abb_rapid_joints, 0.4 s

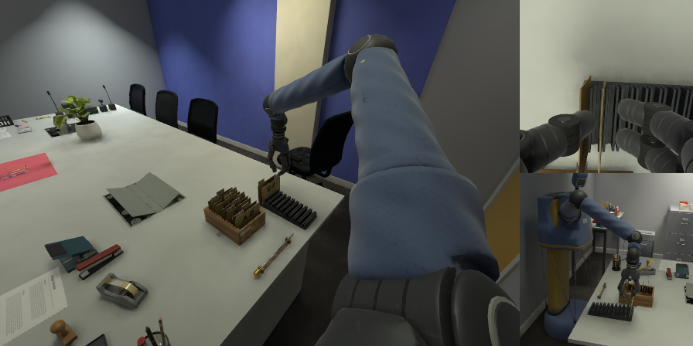R joints -48 127 13 74 -59 34 -82, 735 -802 932, -4 0 -100, -100 -9 4, 19, tips 0 -22 177, 15 20 178, -15 20 178. Torso joints 650. Base. Head -44 31. Camera 121 -72 1489, 61 -60 -52, -70 -72 0
MoveAbsJ [-47.9,126.9,13.5,74.1,-58.8,33.6,-81.8], vmax, fine, tool0;
g_MoveTo 19.3;
Set_thumb [0.0,-21.7,176.6];
Set_index [15.2,20.0,177.8];
Set_middle [-15.2,20.2,178.3];
Set_torso [649.6];
Set_base [0.0,0.0,0.0];
Set_head [-44.3,30.7];

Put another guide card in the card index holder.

MoveAbsJ [-49.5,126.6,13.9,74.1,-57.5,32.9,-81.0], vmax, fine, tool0;
g_MoveTo 8.9;
Set_thumb [0.0,-16.7,176.6];
Set_index [15.2,16.0,177.8];
Set_middle [-15.2,13.7,178.3];
Set_head [-44.2,30.7];
